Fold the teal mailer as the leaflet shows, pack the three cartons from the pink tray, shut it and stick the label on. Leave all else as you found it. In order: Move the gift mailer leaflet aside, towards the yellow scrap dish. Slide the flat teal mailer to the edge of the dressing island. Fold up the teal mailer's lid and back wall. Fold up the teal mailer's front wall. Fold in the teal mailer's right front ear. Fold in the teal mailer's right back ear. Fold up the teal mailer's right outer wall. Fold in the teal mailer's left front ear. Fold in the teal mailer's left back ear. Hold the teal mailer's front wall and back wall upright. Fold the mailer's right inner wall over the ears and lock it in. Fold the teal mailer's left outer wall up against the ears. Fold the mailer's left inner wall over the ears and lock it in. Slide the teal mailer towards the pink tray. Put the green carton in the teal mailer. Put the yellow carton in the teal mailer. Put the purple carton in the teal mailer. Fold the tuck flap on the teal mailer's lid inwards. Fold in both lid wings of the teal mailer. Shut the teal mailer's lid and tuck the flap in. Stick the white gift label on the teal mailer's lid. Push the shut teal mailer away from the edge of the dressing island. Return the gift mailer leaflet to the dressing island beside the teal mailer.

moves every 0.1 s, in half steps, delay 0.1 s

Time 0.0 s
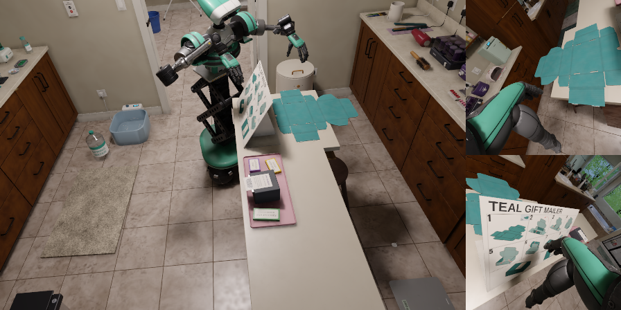C543 R486727640499600500566501425096t515488623i521606624m504606625r487607622l472604602e396717641 L577738704500600501434499575096t515512623i521394624m504394625r488393622l472396602e577730796

hold
R508488496496492505500t500506501i500494501m500494500r500494500l500496502
R517472491493482512500t500511501i500489501m500488500r500488500l500491504
R527460488491474518500t500511501i500488501m500488500r500488500
R531456486490472520500t500512500i500488500m500488500r500488500
R529456485488472521500t500512500i500489500m500488500r500488500l501495503e564474486
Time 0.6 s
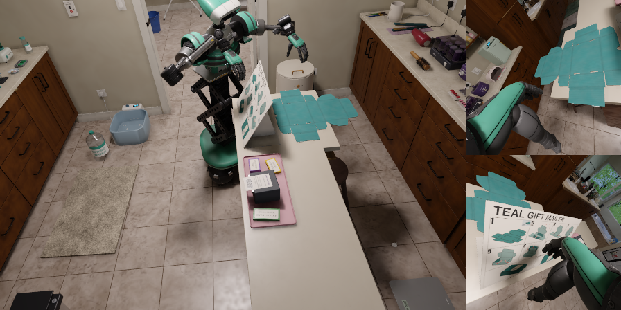C543 R492719637487599493578506438073t515503624i521590626m504591625r488591622l472596606e407715638 L578738704500600501434499575096t515512623i521394624m504394625r488393622l472396602e577730796

R528456487488472521500t500512500i500489500m500488500r500488500l501491503e552460492
R528456487488470519500t500513500i500489500m500488500r500488500l501486503e542452498
R528458487488470519500t500511500i500489500m500488500r500488500l500484501e540452501
R529462485488472519500t500510500i500488500m500488500r500488500l500488500e540452504
R534464483488472519500t500509500i500494500m500495500r500495500l500490500e539452505
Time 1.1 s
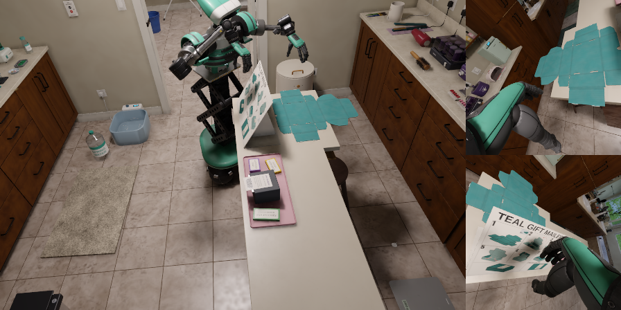C543 R498709633474594480589515457040t515519624i521574626m504574625r488574622l473577609e419703637 L577738704500600501434500575096t515512623i521394624m504394625r488393622l472396602e577730796

R536470483488472519500t500502500i500495500m500495500r500496500l500495500e541460509
R539476482490470520500t500503500l500497500
R543484478490470520500t500502499i500496499
R548490474488472519500t501512497i500493498m500497499
R553498471488472519500t500502500i500499500m500499500
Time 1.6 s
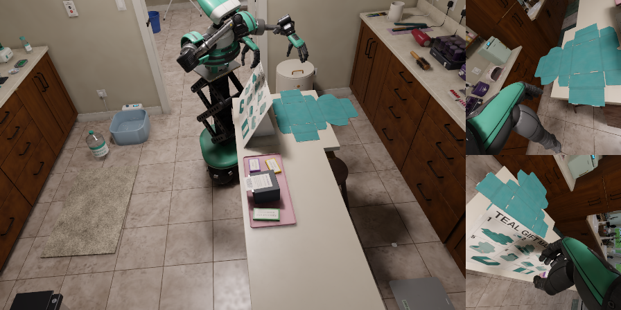C543 R509704626465585462593530481023t515529623i521565624m504568625r488570622l473572609e431696639 L577738704500600501434499575096t515512623i521394624m504394625r488393622l472396602e577730796

R559506470488470519500t500499501i500502501m500501500
R563512468488470519500i500504501
R566516468488472519500m500501500
R567520466488472519500t500499500
R567522466488470519500
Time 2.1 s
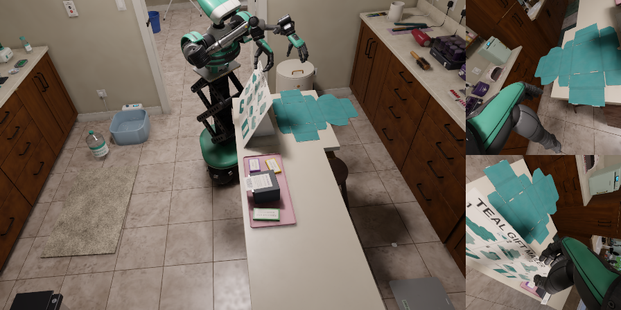C543 R526707617462574445589546501029t515525624i521569625m504569625r488570622l473572609e447694643 L577738704500600501434500575096t515512623i521394624m504394625r488393622l472396602e577730796

R550518475492478514500
R524508488495490506500
hold
hold
hold
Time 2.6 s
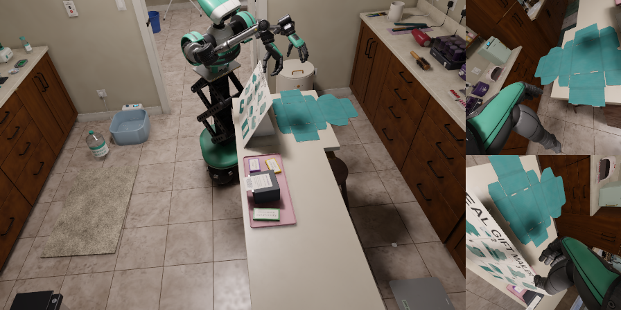C543 R531708614463571440586550506029t515525624i521569625m504569625r488570622l473572609e454694646 L577738704500600501434500575096t515512623i521394624m504394625r488393622l472396602e577730796

hold
R490520500
R477540497e466520479
R468550495e456524476
R468548495e456524478
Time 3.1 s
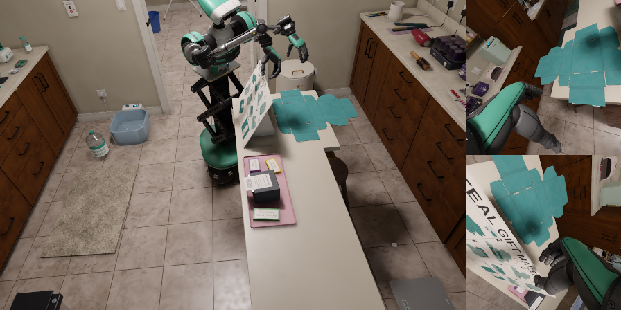C543 R526716613463571440586550506029t515525624i521569625m504569625r488570622l473572609e448697643 L577738704500600501434499575096t515512623i521394624m504394625r488393622l472396602e577730796

R471548498
R473548499
R483528499
hold
hold
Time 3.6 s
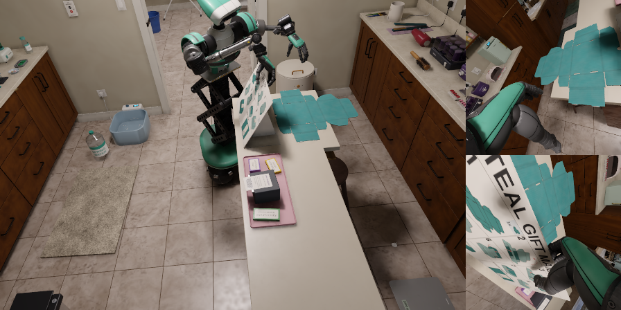C543 R522724613463571440586550506029t515525624i521569625m504569625r488570622l473572609e441702639 L577738704500600501434500575096t515512623i521394624m504394625r488393622l472396602e577731795

R502500501
hold
hold
Rt500505500i500495500m500495500r500495500l500495500
hold
Rt500505500i500495500m500495500r500495500l500495500
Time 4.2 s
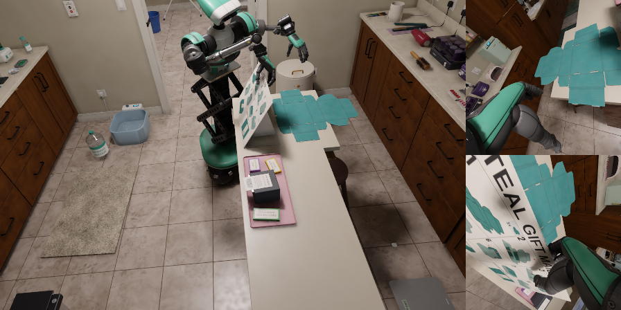C543 R522724613463571440586550506022t515528624i521565625m504566625r488566622l473568609e441702639 L577738704500600501434499575096t515512623i521394624m504394625r488393622l472396602e577731795

Rt500504500i500495500m500495500r500495500l500495500
Rt500504500i500495500m500495500r500495500l500495500
Rt500504500i500495500m500495500r500494500l500495500
Rt500504500i500494500m500495500r500494500l500495500
Rt500504500i500494500m500495500r500494500l500495500
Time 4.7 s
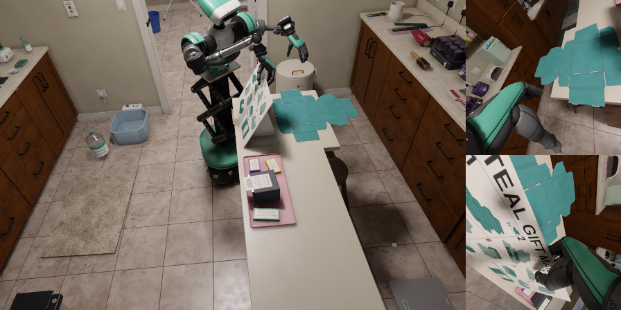C543 R522724613463571440586550506009t515534624i521558626m504558625r488558622l472561609e441702639 L577738704500600501434499575096t515512623i521394624m504394625r488393622l472396602e577731795

Rt500504500i500494500m500495500r500494500l500495500
Rt500504500i500499500m500494500r500494500l500495500
Rt500505500m500495500l500495500
R497500500t500502500i500500499m500499500r500498499
Rt501514495i499490497m500497498r501496498l500495500
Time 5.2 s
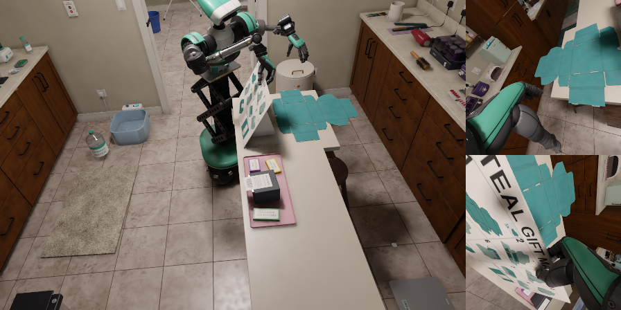C543 R522724613463571440586550506002t515538625i521555626m504553626r487553623l472553609e441702639 L577738704500600501434499575096t515512623i521394624m504394625r488393622l472396602e577731795

Rt503527487i499483493m501493495r501494497
Rt505536480i498479491m501489494l501497499
Ri498481491l502497499
R499496502
R500490500i497481491
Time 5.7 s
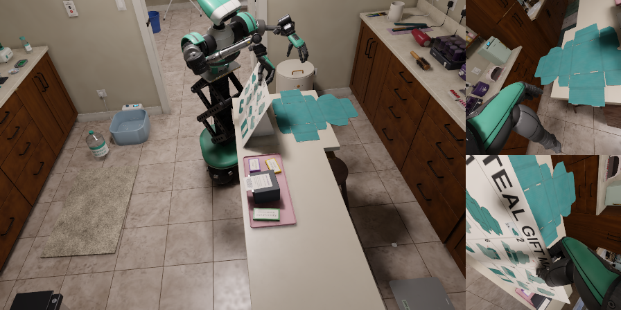C543 R522724613463571440586551507000t516540624i521551625m505552625r487552622l472551610e441702639 L577738704500600501434499575096t515512623i521394624m504394625r488393622l472396602e577731795

R500486500r501494497
R502484501i498480490
R500486503
R499488502
hold
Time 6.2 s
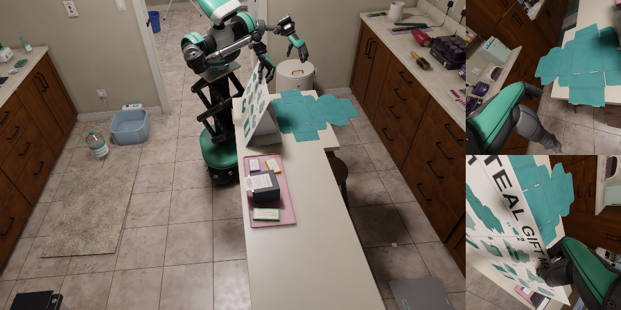C543 R522721613463571440586550507000t516540624i521552626m505552625r487550621l473549609e442701640 L577738704500600501434499575096t515512623i521394624m504394625r488393622l472396602e577731795

R500496500
Ri498479490r501496499l499499500
hold
hold
hold
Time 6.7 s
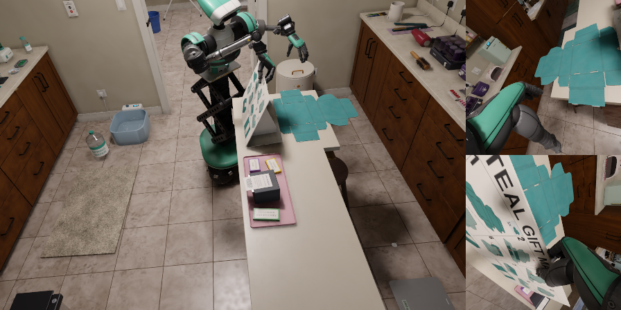C543 R522721613463571440586550506000t516540624i521552626m505551625r488550622l472549609e442701640 L577738704500600501434499575096t515512623i521394624m504394625r488393622l472396602e577731795

R499496502
hold
Rt504535481i498478489l502499499
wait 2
R499476502l499500500
R499452502
R500428503 L499498502
R500420503
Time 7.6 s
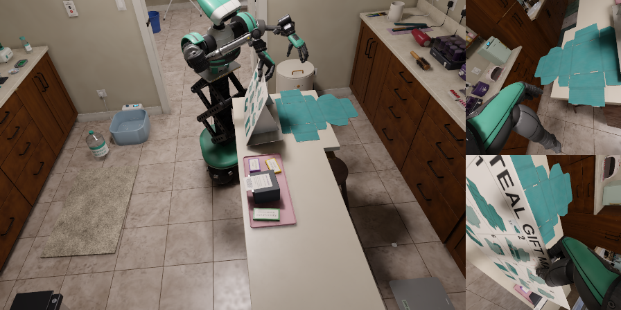C543 R522715613463571440586550506000t517540624i521552626m505551625r488549621l472548609e444697641 L577738704500600501434499575096t515512623i521394624m504394625r488393622l472396602e577731795

R500412503t503535481m500493496l501499500
R499414502e519454525
R499424502e516456525
R499436502
R500464503
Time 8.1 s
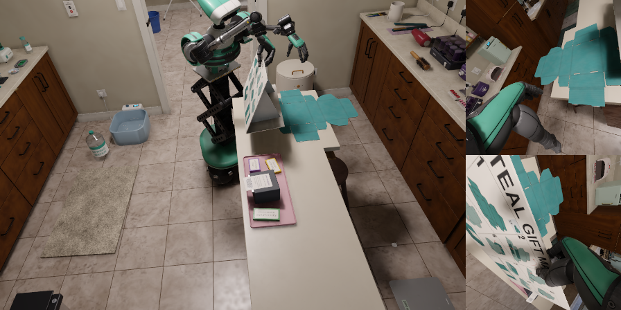C543 R522695613463571440587550506000t516540624i521552626m504551625r488549621l473547609e449687647 L577738704500600501434499575096t515512623i521394624m504394625r488393622l472396602e577730796

R499484502
hold
hold
hold
B498497503
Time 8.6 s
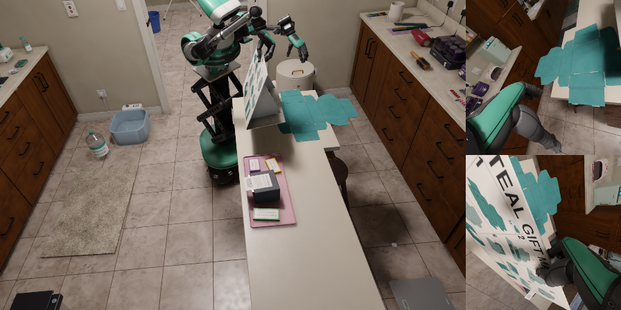C543 R522691613463571440586550506000t516540624i521552626m504551625r488549621l473547609e450686648 L577738704500600501434499575096t515512623i521394624m504394625r488393622l472396602e577730796

B495490508
B492483514
Rt502535481i498477488r500499499 B489476519
B486470524
B484463529
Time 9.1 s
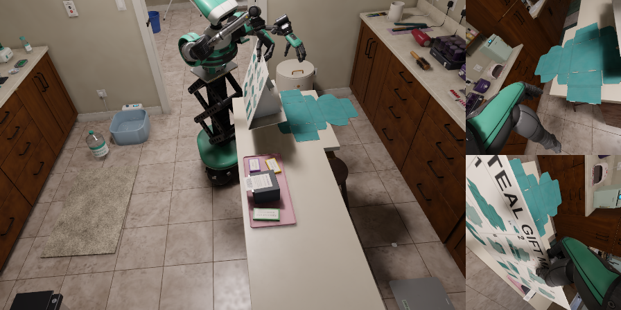C543 R520691614466571438586550511000t516540624i521552626m504551625r488549621l473547609e445686644 L570738707500600501430499572096t515512623i521394624m504394625r488393622l472396602e565730799

B482458533
B480454537
B478451540
B477447542
B476446543
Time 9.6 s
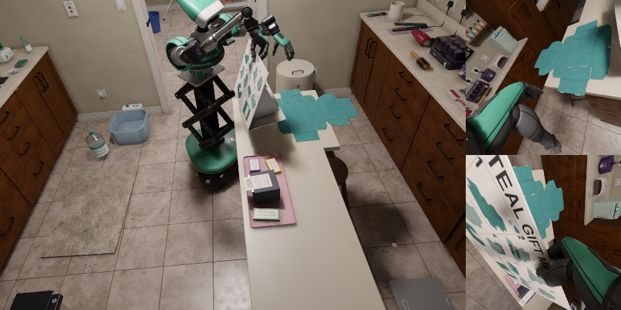C543 R514691615474571435584550521000t516540624i521552626m504551625r488549621l473547609e436686635 L553738713500600501422499563096t515512623i521394624m504394625r488393622l472396602e533730804

B476445543
B477446543
Ri498476488m501493497r500499500 B478448542
B478451540
B479454537
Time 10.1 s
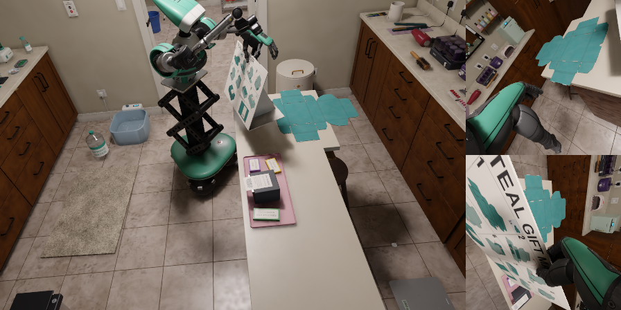C543 R506691614484571432580550534000t516540624i521552626m505551625r488549621l473547609e426686623 L530738718500600501414500550096t515512623i521394624m504394625r488393622l472396602e497730805

B482458533
B484464528
R504500501 B486470524
B489477519
B493484513
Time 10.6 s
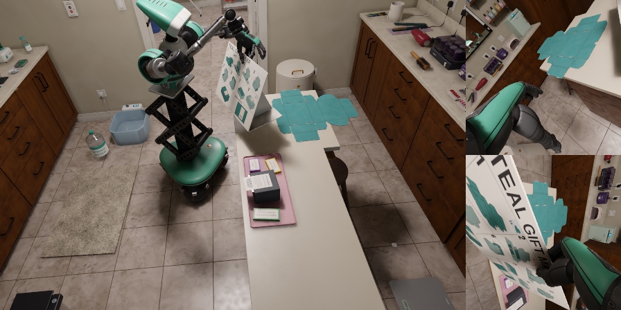C543 R501692613492571430576550542000t516540624i521552626m505551625r488550622l473547609e421686614 L513738719500600501408500540096t515512623i521394624m504394625r488393622l472396602e474730802

B496492507
B499496503
B501495501
B503491502
B505486503
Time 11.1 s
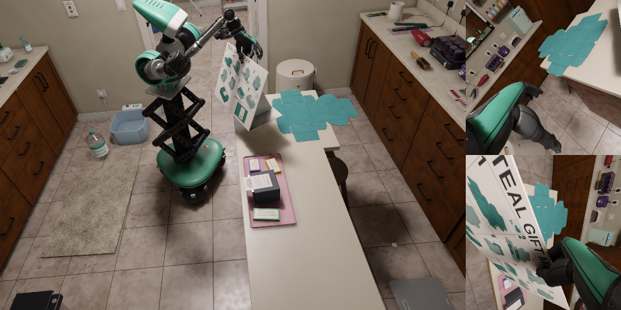C543 R501691613493571430575550543000t516540624i521552626m505551625r488550622l473547609e421686611 L511739719500600500408499539096t515512623i521394624m504394625r488393622l472396602e470730800

B506481504
B507476505
B509472507
B511467508
B513462509
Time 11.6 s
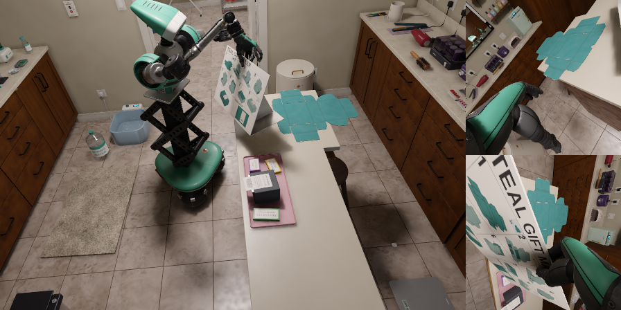C543 R502691602495571430574550545000t516540624i521552626m505551625r488550622l473547609e422686599 L510738707500600500407500537096t515512623i521394624m504394625r488393622l472396602e468730789

Rt501534481i497476487 B514457510
B515453511
B516450512
B517446513
B519443514
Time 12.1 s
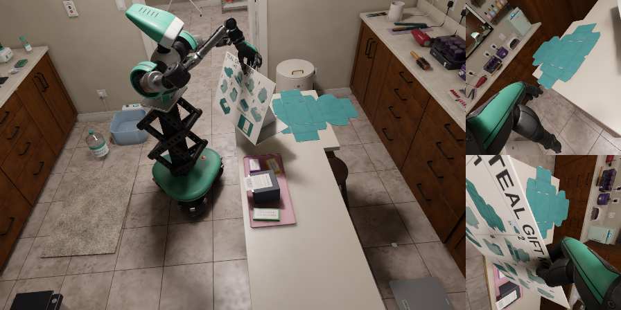C543 R504691581498571430572550548000t516540624i522552626m505551625r488550622l473547609e424686575 L508738687500600500406500533096t515512623i521394624m504394625r488393622l472396602e463730766

B520439515
B521437515
B521434516
B522432516
B523429517
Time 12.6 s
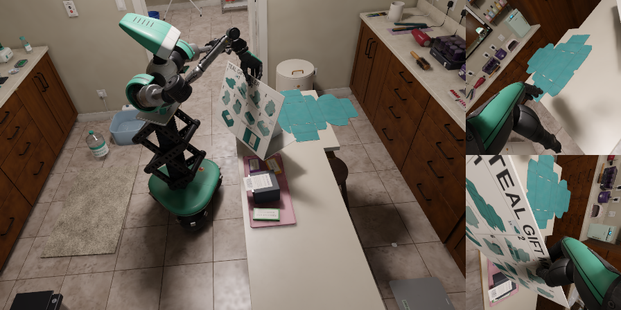C543 R509692556501571430570550551000t516540624i522552626m505551625r488550622l473547609e430686543 L507738662500600500404499528096t515512623i521394624m504394625r488393622l472396602e457730736

B524428517
B524427517
B524426517
Ri497476487l501500500 B525425518
B525425519
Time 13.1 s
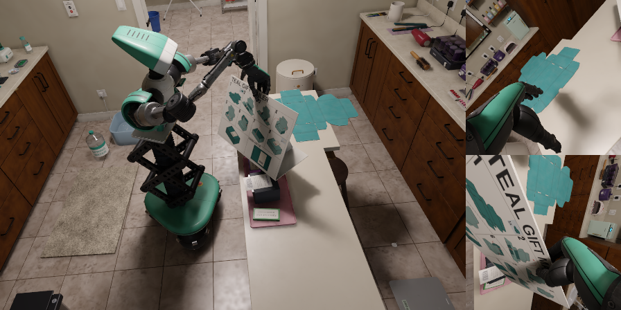C543 R516691521506571430566550556000t516540624i522552626m505551625r488550622l473547609e438686506 L508738627500600500402499522096t515512623i521394624m504394625r488393622l472396602e453730701

B524425518
B524425518
B525426518
B524428517
B523429517
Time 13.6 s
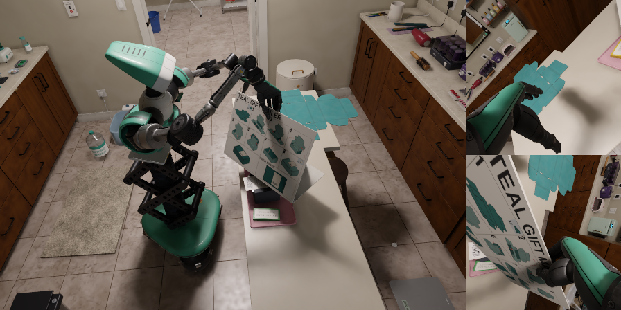C543 R526692490510571431562550560000t516540624i521552626m505551625r488550622l474547609e449686470 L511738595500600501401500515096t515512623i521394624m504394625r488393622l472396602e451730666

B523430517
B522432516
B521435515
B520438515
B520441514
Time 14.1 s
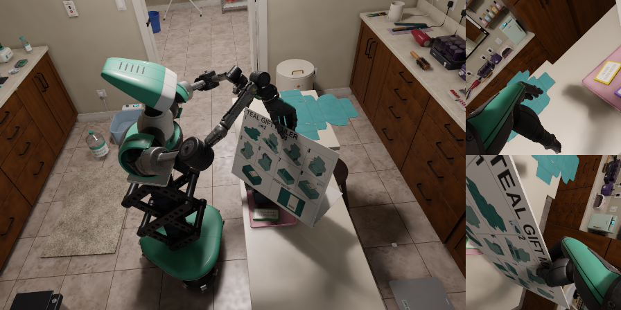C543 R535692465514571431559550564000t516540624i521552626m505551625r488550622l474547609e460686438 L514738569500600501401499510096t515512623i521394624m504394625r488393622l472396602e452730634

B518444513
B517447513
Rt502534482i498475486l499500500 B516451512
B515455511
B513459510
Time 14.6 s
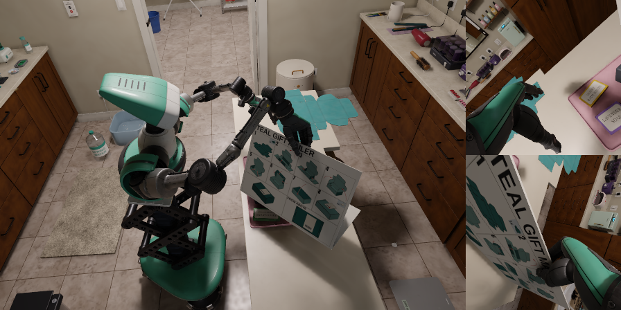C543 R545692443517571432556550566000t516540624i521552626m505551625r488550622l473547609e470686414 L519738546500600501400499506096t515512623i521394624m504394625r488393622l472396602e453730609

B511463509
B510468507
B509473506
B507477505
B506482504
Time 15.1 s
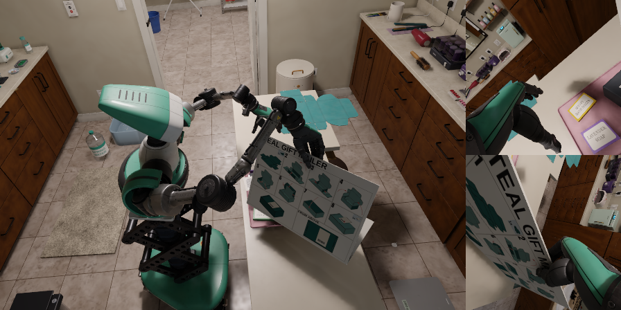C543 R551692430519571432554550568000t516540624i521552625m505551625r488550622l473547609e477686400 L522738533499600501400499503096t515512623i521394624m504394625r488393622l472396602e455730594

B504487503
B502493502
hold
hold
hold
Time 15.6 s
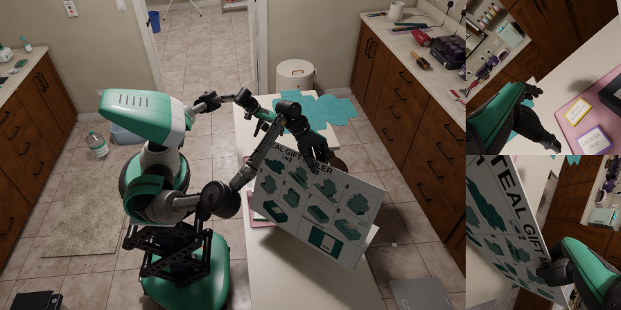C543 R552692427520571433554550568000t516540624i521552625m505551625r488550622l473547609e478686397 L523738529499600501400499502096t515512623i521394624m504394625r488393622l472396602e455730591

hold
hold
hold
hold
hold
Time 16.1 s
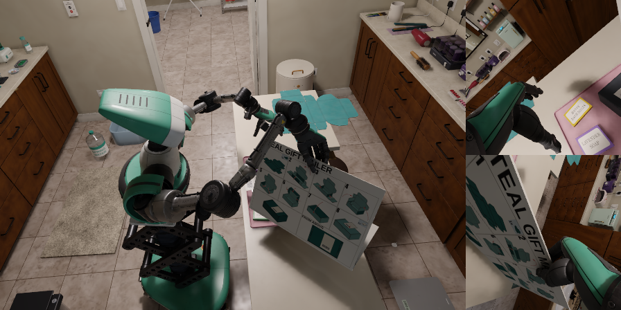C543 R552692427519571433554550568000t516540624i521552625m505551625r488550622l473547609e478686397 L523738529499600500400499502096t515512623i521394624m504394625r488393622l472396602e455730591

R502502458498516503500
R504508414498530506500
R506512388499538507500
R505512390499538507500
R505510392497540508500
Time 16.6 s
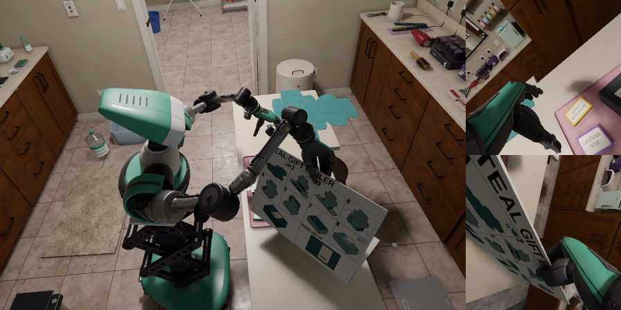C543 R553694410503571430564552556000t516539624i521551625m505551625r488550622l473547609e477687392 L523738529499600500400499502096t515512623i521394624m504394625r488393622l472396602e455730591

R505510395497538508500
R505510395497538508500
R504514394497538508500
R505534400497534508500
R505556415498528506500e503516490
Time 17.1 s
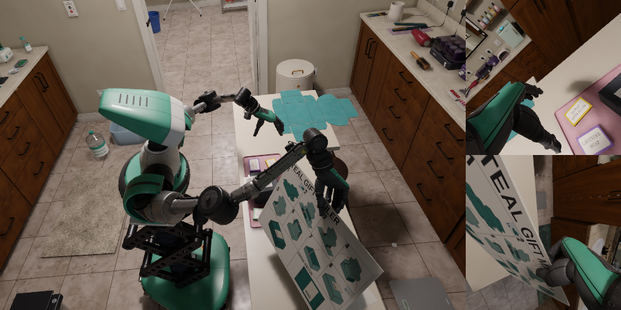C543 R553699380471569434576558528000t516539624i521551625m505551625r488549622l473547609e478688393 L523738529500600500400500502096t515512623i521394624m504394625r488393622l472396602e455730591

R503584447498518503500m499494496r500500501e498536460
R500596480e491550443
R498584499e491544453
R499552502500500500500i498475486m501495498r500497499e491524473
R499532502e499516489
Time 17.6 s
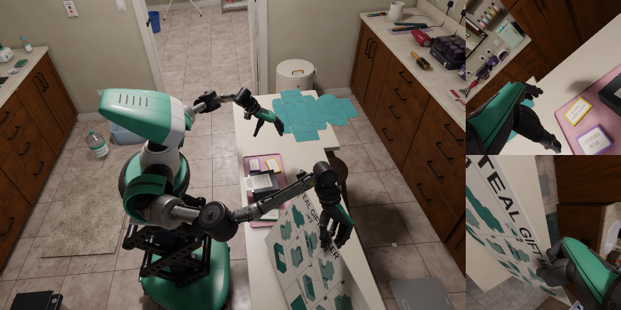C543 R553718373465568435577560521000t515539624i521552625m503551625r487550623l473547609e476697382 L523738529499600500400499502096t515512623i521394624m504394625r488393622l472396602e455730591

R499522502
R499516502
R499512502
R500506500
hold
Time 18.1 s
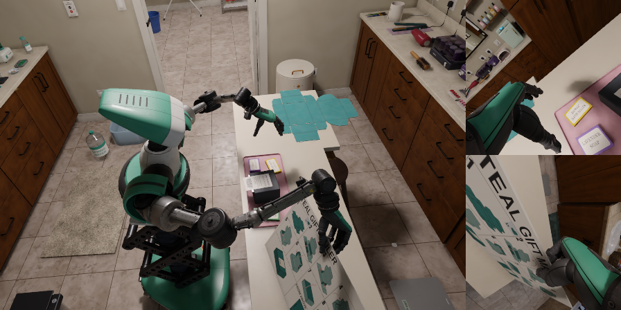C543 R553724373465568436577560521000t516539624i521551625m504551625r487549623l473547609e475699381 L523738529499600500400499502096t515512623i521394624m504394625r488393622l472396602e455730591

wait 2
R499500502t500518493i499487494m500497499r500498499
R502500501t501500500i500499500m500499500r500499500
Rt500499500i500501500m500501500r500501500l500501500
R500500500t500499500i500502500m500502500r500502500l500502500
Rt500499499i500502499m500503499r500503500l500503500
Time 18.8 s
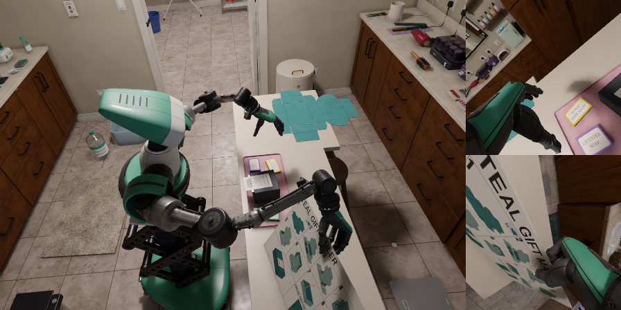C543 R553724374465568436577560521001t516537625i521553626m504552626r487550623l473548609e476700381 L523738529499600500400499502096t515512623i521394624m504394625r488393622l472396602e455730591

Rt500498500i500502500m500503500r500503500l500504500
Rt499492500i500511500m500510500r501510499l498512501
R502494501t499488500i500515499m500513500r500515500l499518501
R516466505t500487500i500520498m500515500r501518499l500519500
R533436510t500492500i500510500r500512500
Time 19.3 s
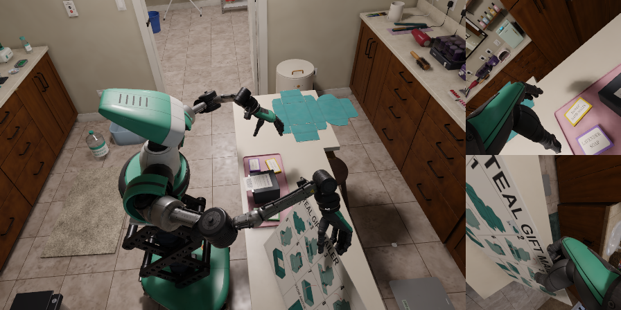C543 R555722374465568436577560521027t515526624i521569625m504566625r487566622l472567610e477698384 L523738529499600500400499502096t515512623i521394624m504394625r488393622l472396602e455730591

R528420522504500498500i500503501l501507499
R514424531508502493500r500502500
R489444534510504490500i500498500l500502500
R469466534513504490500
R457480530516504489500i500499500
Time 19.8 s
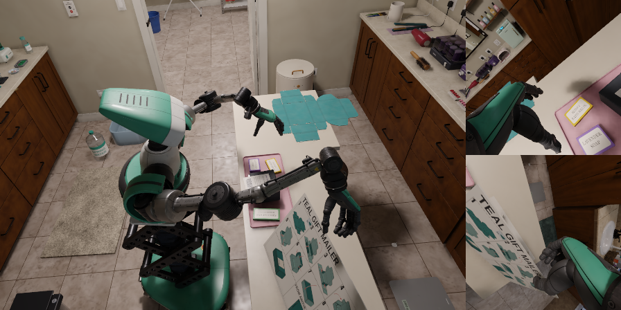C543 R556706382467574442581554524035t515522625i521572625m504571625r487572622l473574609e479690393 L523738530499600500400499502096t515512623i521394624m504394625r488393622l472396602e455730591

R447486535521506486500
R437492545526508482500e458524411
R430500547530510481500e452532412
R430508544533510480500e449534419
R431512540533510480500
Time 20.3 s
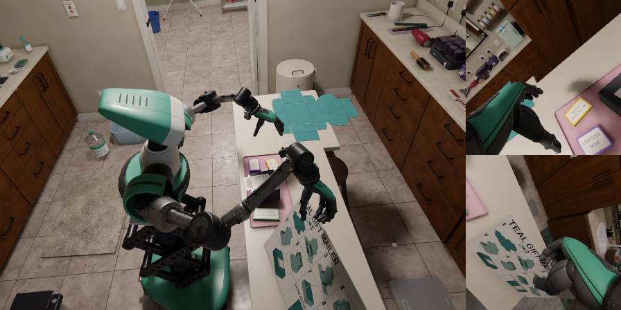C543 R541705393478590462590534528035t515522625i521571625m504571625r487572622l473574609e468697372 L523738529499600500400499502096t515512623i521394624m504394625r488393622l472396602e455730591

R432516538533510480500
R434514540533510480500
R434516540533510480500
R432516541533510480500
R434516540533508480500
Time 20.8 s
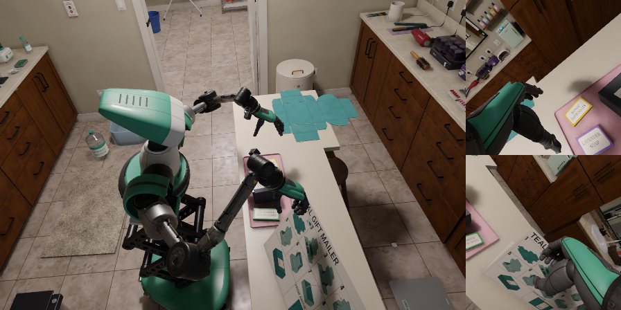C543 R524710406496600492596506526035t515522625i521571625m504571625r487572622l473574609e452706357 L523738529499600500400499502096t515512623i521394624m504394625r488393622l472396602e455730591

R454512527524506488500
R479506514
hold
R502502501
R500502500500500500500
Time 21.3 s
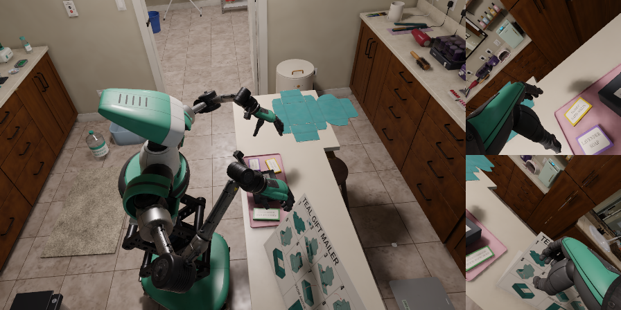C543 R520711409500600500597500524035t515522625i521571625m504571625r487572622l473574609e445709353 L523738529499600500400499502096t515512623i521394624m504394625r488393622l472396602e455730591

R498500499
hold
B500504500
B500511501
B499518501
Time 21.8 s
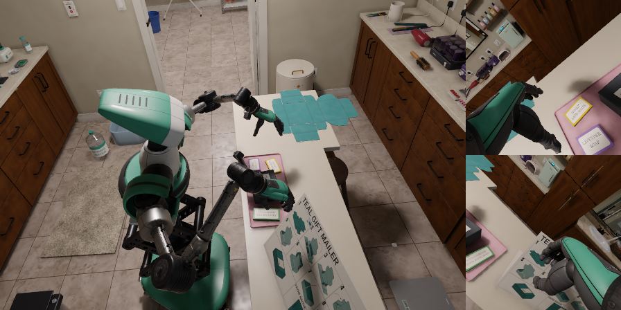C543 R520712409500600500597500524035t515522625i521571625m504571625r487572622l473574609e445709355 L523738530499600501400499502096t515512623i521394624m504394625r488393622l472396602e455730593

B499523502
B498529502
B498535503
B498541503
B498546504
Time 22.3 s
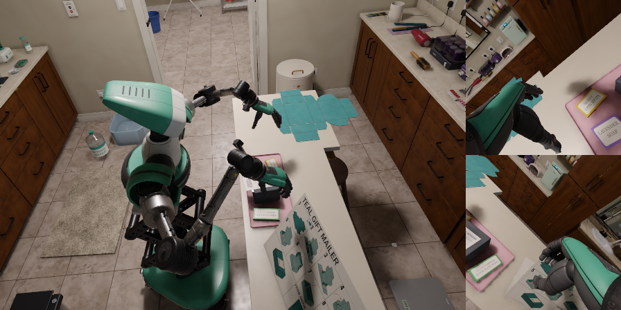C543 R520711427500600500597500525035t515522625i521571625m504571625r487572622l473574609e446709371 L521738548500600501400500501096t515512623i521394624m504394625r488393622l472396602e453730609

B497551504
B497555504
B497558504
B497561504
B497564505
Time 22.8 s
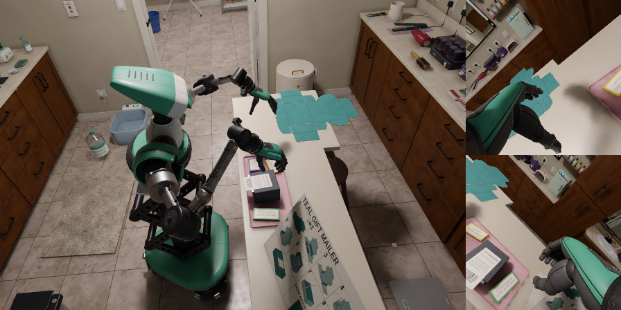C543 R519711461500600500596500527035t515522625i521571625m504571625r487572622l473574609e446709400 L519738582500600501400500500096t515512623i521394624m504394625r488393622l472396602e450730639

B497565505
B497566505
B497567505
B497567505
B496566505
